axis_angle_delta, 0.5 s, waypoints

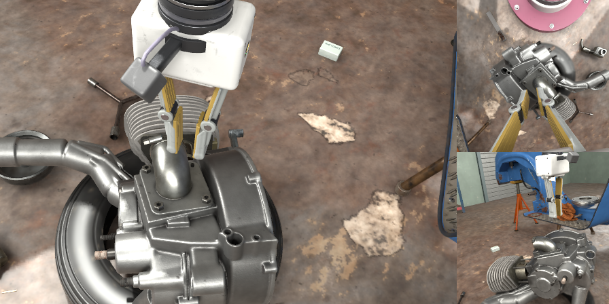R 363 -288 446, 0 0 -100, 27 96 0, 18. Camera 24 -275 871, 60 -11 -79, -4 -99 10

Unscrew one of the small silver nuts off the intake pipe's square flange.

position: 4.2 1.4 -1.9; rotation: -0.10 0.93 -0.34 12.2
